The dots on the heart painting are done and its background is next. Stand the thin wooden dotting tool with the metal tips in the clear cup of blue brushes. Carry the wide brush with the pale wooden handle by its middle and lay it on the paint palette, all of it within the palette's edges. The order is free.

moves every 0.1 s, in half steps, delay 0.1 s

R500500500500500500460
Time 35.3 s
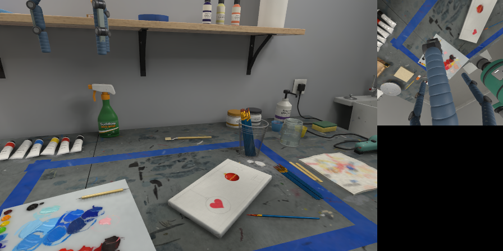C520 R447505367500600500596500528128e514361283

R498508500498496498460
R496522499499490494460
R492546498499482487460
R489564495498474483460
R484576497496468481460
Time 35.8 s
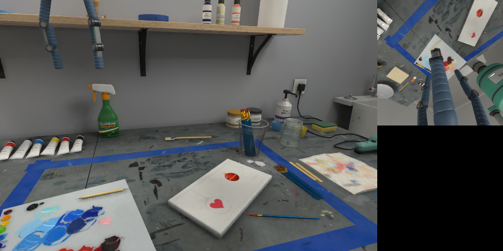C520 R446513366508600499592493540083e507365288

R486578497495466478460
R487578495495466478461
R486578497497466479500
R486578497496466481500
R486578497496466481500
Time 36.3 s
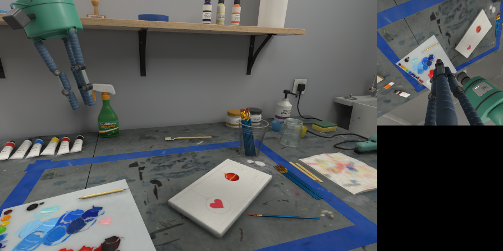C520 R442534366527596500572479566023e490379298

R484578498499466479500
R484578497499466479500
R486578497497466479500
R488578497496466481500
R484578498496466481500
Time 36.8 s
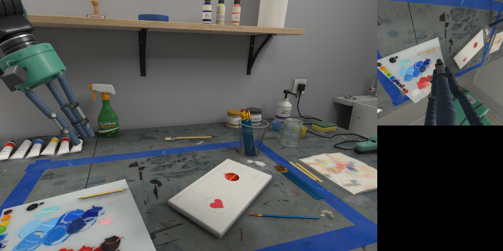C520 R438556365545589509541471586023e473396303

R484576498497466479500
R486576499497466479500
R486576497498466481500
R488566497498470483500
R490550498499478487500
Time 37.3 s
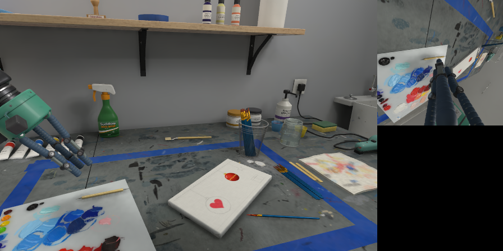C520 R434574365556581519512469594023e458414304

R494528501499488494500
R498510500500494498500
hold
hold
hold
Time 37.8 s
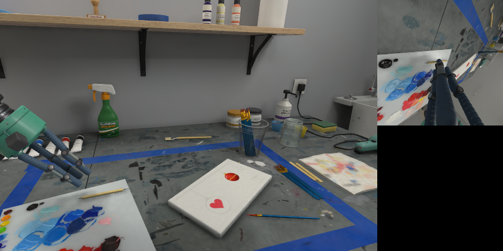C520 R434578365557579523505469595023e455418304

hold
R509514496
R517532489
R519544488
R514544491
R509536496
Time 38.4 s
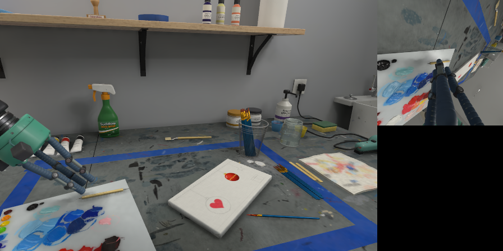C520 R436584363557579523505469595023e454422305

R504526499
hold
R500508500
hold
hold
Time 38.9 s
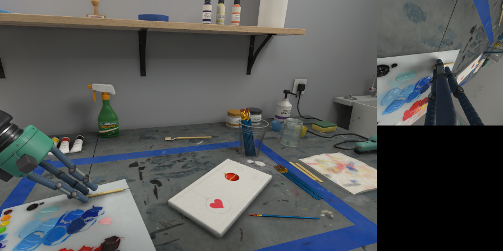C520 R437588363558579523505469595023e453424305

R500508500500500502490
R500508500500500502490
R500508500500500500490
hold
hold
R502506500500500502490
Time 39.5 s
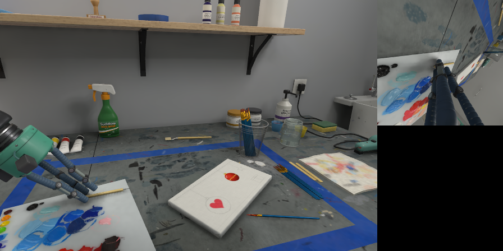C520 R437588363558578522505469595013e453424305

R502504500
hold
hold
hold
R504480501500502502500
R509456504501506506500
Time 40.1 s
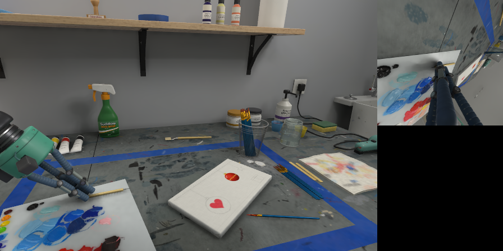C520 R437588363557579522506469595009e454423305

R527430516503512513500
R549426527504518519500
R571432538505520522500
R584440545507522524500
R587448550507522524500
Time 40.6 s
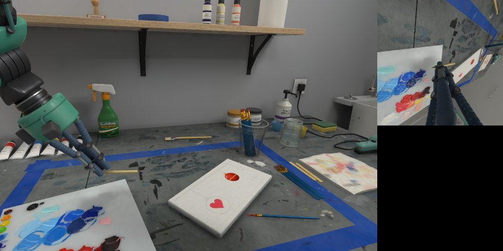C520 R453570372544588518528468590009e472402307

R589446551505524524500
R587446550505522524500
R589446551507522524500
R589446551507522524500
R589446551507524524500
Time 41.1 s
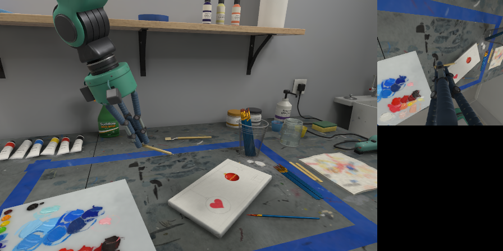C520 R474557384528595516550472582009e499385310

R589446551507524524500
R587446550507522524500
R587446550507522524500
R589448551507522524500
R591450553507524524500
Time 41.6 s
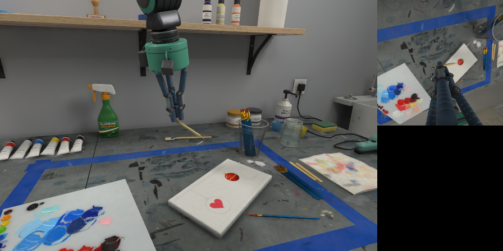C520 R497544397509598517571482568009e522374307

R593454553507524524500
R593460553507524524500
R594462556507524524500
R596468558508524526500
R598476559508524526500e569498511
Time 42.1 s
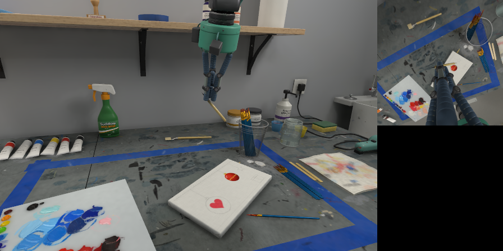C520 R521533411490597523586497550009e542369307

R600482557508526526500e568504515
R600486557508526526500e567512519
R600494557508526528500e569518522
R596494556508524526500
R583498549507522522500
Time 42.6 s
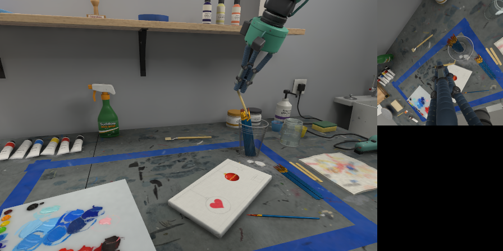C520 R547530426472590533594518530009e559373312

R565500539506518518500
R536500522504510511500
R513500507
hold
hold
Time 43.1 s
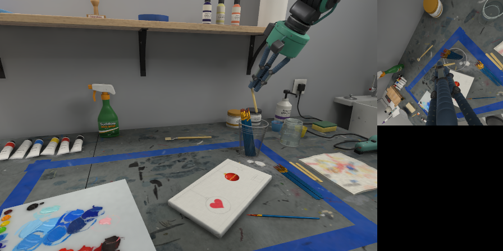C520 R556530432467587538594525523009e565376314

hold
hold
R502522498500506500500
R505546497500512500500
R505576495500518500500
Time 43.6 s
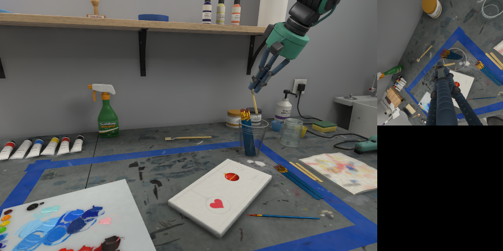C520 R557537431470587539595525518009e565378316

R507588495500522500500
R507596495502522498500
R508590493502520498500
R504574493500514498500
R503558495500508500500
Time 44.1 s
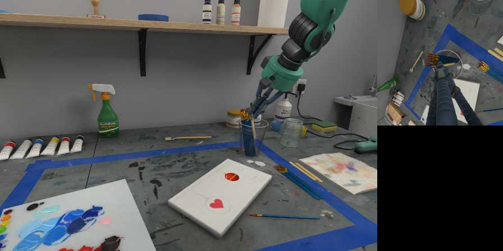C520 R558557430476587544597525503009e565390324

R503540497
R503524497
R500510498
hold
hold
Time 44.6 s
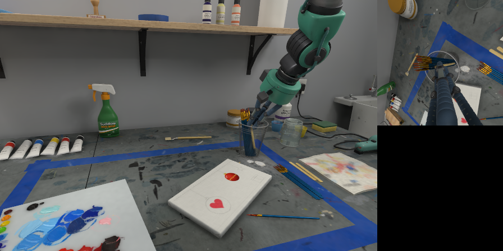C520 R559563430477587544597525502009e565394325

hold
R500500500500500500513
hold
hold
hold
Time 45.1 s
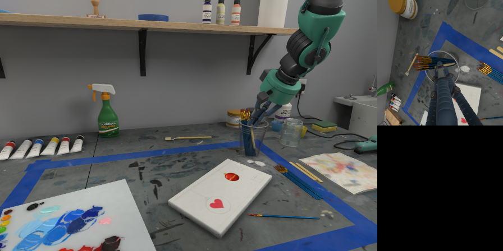C520 R559563430477587544597525502022e565394325

hold
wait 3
R503474495
R507448487
R508420481
R500416480498496498500
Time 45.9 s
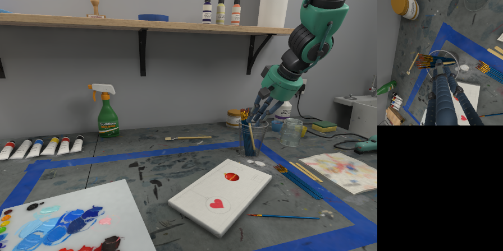C520 R560554427477586545597525502022e565387320

R472446488494484490500
R439488497489474485500
R418536510486468480500
R410554517486466480500
R408562525486468480500
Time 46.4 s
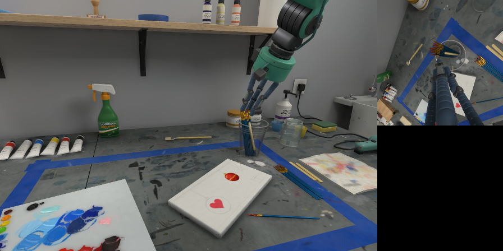C520 R547551427480592534597515519022e556384326

R410564535487470483500
R414558546489470483500
R416554555489472483500
R418550564489474485500
R420548566490476488500
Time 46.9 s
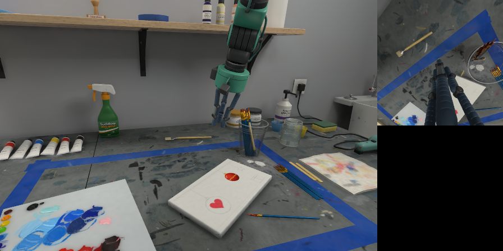C520 R524567438488598519590503543022e540400343

R421546568492476488500
R422546567493476486500
R431540560494480488500
R447532546496484491500
R470514526
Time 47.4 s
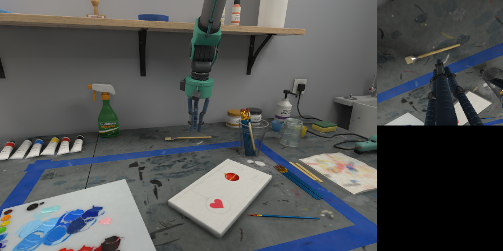C520 R505579455497600508580497560022e526421356

R490504508
R500498500
hold
R500504500500498500511
R499514506
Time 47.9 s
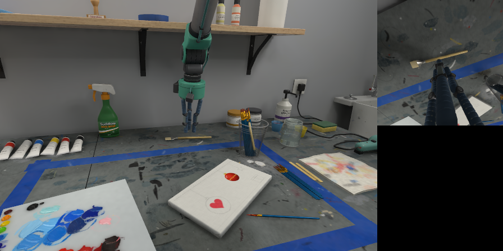C520 R503580457498600508578496562022e525423356

R497528514
R497540514
R498542510
R499536504
R499524504
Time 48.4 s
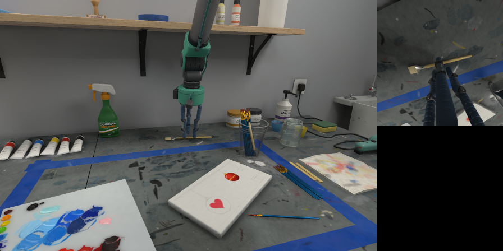C520 R502589459498600508578497563033e524431360

hold
hold
R500504500500498500475
hold
hold
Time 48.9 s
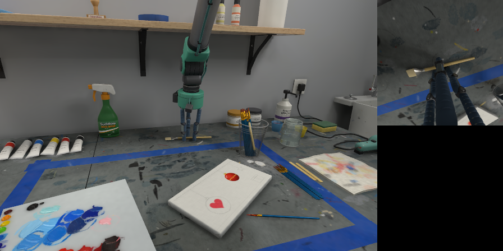C520 R502590459498600508578496563033e524432360

R500504500
hold
hold
hold
hold
R500484492
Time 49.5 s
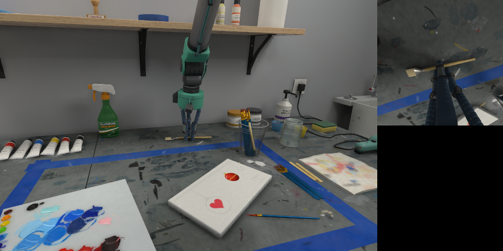C520 R502590460498600508578496563016e524432360

R499464479500502500500
R495446450500506500500
R487444419500508500500
R478454399500516500500
R469466393498524500500
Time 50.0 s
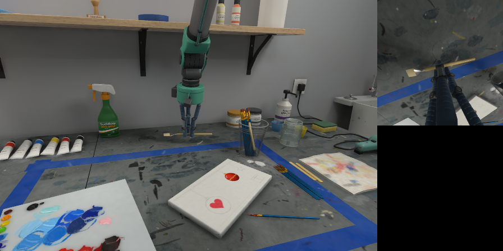C520 R500579445498599510582496558016e523415351

R461484391496530499500
R457492390496536499500
R455494391498538502500
R455496390498538502500
R455494391498538500500
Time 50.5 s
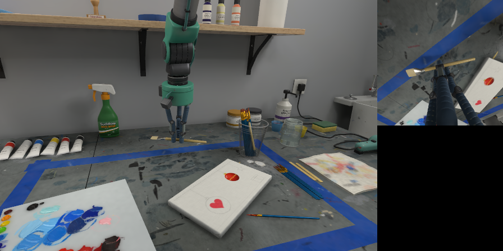C520 R489577416501600509595496530016e515401337

R455496391498538500500
R455498391498538500500
R455500391500538502500
R455502391500540502500
R455502391498540502500
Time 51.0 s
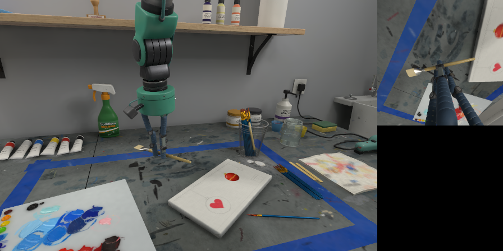C520 R477576388504600509600497495016e505393323

R455504391498538502500
R454506393498538500500
R457508392498538500500
R458508396498538502500
R463506410498532502500
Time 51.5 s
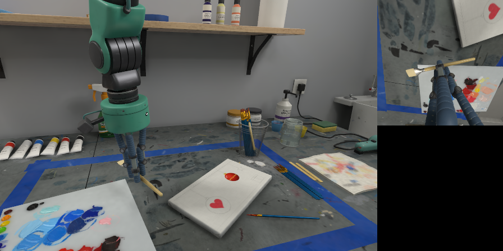C520 R466578363507600507594496465016e495390310

R472506432498524502500
R484504464498514502500
hold
hold
hold
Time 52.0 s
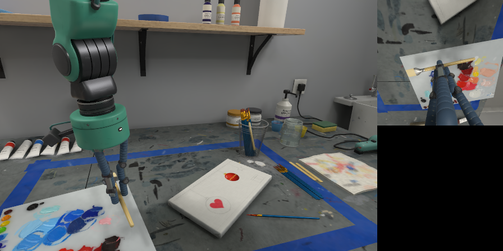C520 R461579351507600505587497451016e491389306

R502514500
R503530503
R503544503
R502544502502500500500
R502534500
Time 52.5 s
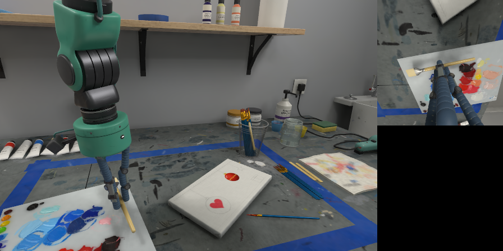C520 R462586351507600505587496451016e489395310

R500520500
R500506502
R500502500
hold
hold
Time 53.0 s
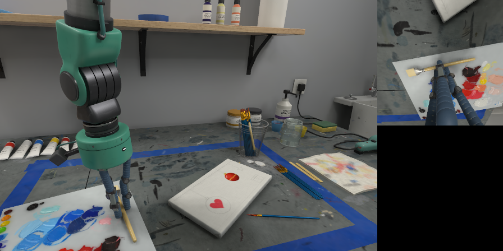C520 R462590351507600506587497451016e488397311

R500500500500500500516
hold
hold
hold
hold
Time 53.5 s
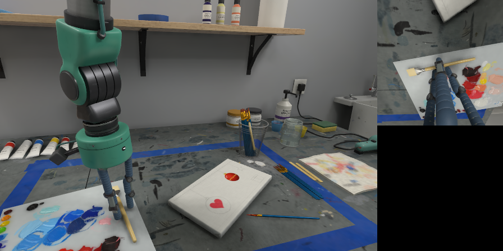C520 R462589351507600505587497451031e488397311

hold
R500494498
R500478498
R500452500
R498422500
R497402497
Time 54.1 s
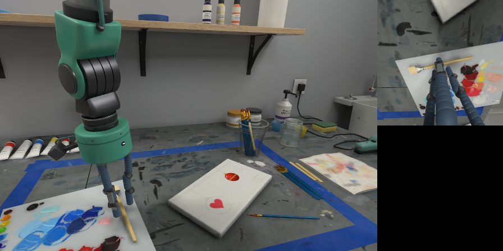C520 R462580351506600506587497451032e491390307

R497392497
R497402497
R497424497
R498454498
hold
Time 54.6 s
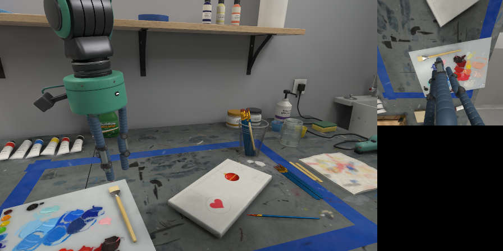C520 R461559350506600506587498451032e500376295

hold
hold
hold
hold
hold
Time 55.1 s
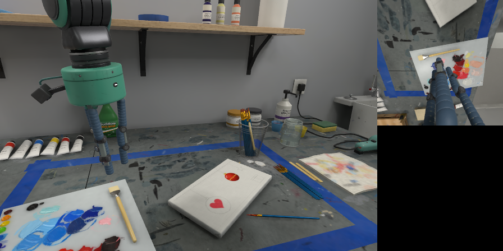C520 R461558350507600506587497451032e500376295

hold
hold
hold
R500498500
hold
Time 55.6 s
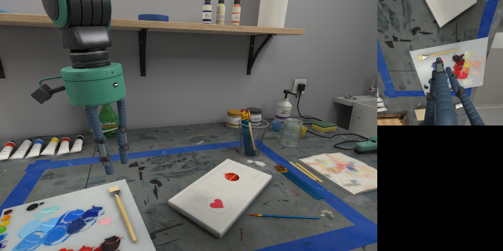C520 R461558350507600506587497451032e500376295

done
